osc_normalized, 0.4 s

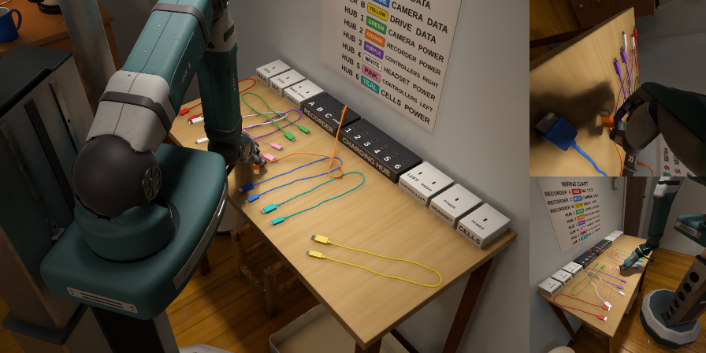R 78 516 15, 49 42 -77, -65 76 0, 0, tips 15 41 105, 19 50 107, 6 44 66. Base. Camera 437 -427 897, -26 68 -68, 95 31 -5

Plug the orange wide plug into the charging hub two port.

[-0.040, 0.043, 0.001, 0.000, -0.001, 0.019, 1.00, 0.003, 0.007, -0.004, 0.000, 0.000, 0.000, 0.000, 0.007, -0.016, 0.000, 0.000, 0.000]
